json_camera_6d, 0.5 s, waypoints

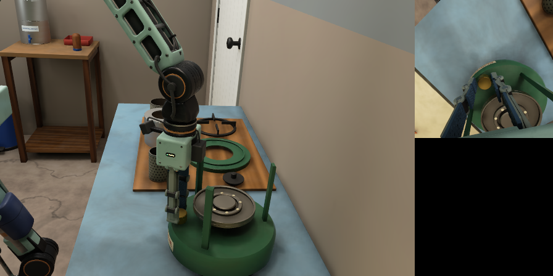R -65 149 770, -7 90 44, 28 -40 87, 36. Base. Camera 568, 7 -90 -44
{"arm": {"position": [-0.065, 0.149, 0.770], "rotation": [-0.958, -0.179, 0.224, 0.279, -0.402, 0.872], "gripper": 0.036}, "base": [0.000, 0.000, 0.000]}

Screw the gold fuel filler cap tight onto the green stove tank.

{"arm": {"position": [-0.062, 0.152, 0.765], "rotation": [-0.635, 0.302, -0.711, -0.770, -0.323, 0.551], "gripper": 0.036}, "base": [0.000, 0.000, 0.000]}
